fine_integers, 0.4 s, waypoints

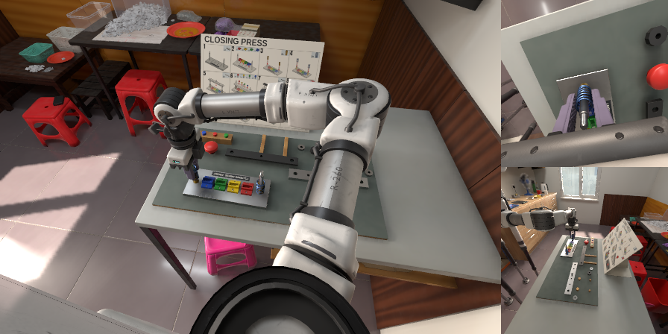R 596 302 874, 0 0 -100, 99 10 0, 25. Base. Camera 243 22 1414, 60 18 -78, 29 -96 0
59551,30219,87354,21044,23314,-19,2477,0,0,0

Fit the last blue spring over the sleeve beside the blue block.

59607,30209,85736,21031,23300,27,2087,0,8,-1
